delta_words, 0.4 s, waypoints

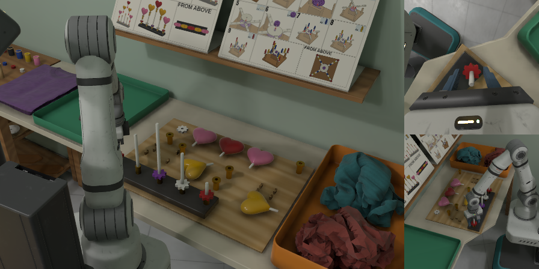R -257 833 1084, -1 100 0, -23 0 97, 55. Base. Camera 1685, 1 57 82, 100 -2 0

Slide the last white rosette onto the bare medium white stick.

R right 25 up 21 away 33 tipaway 1 cw 1 tipright 5
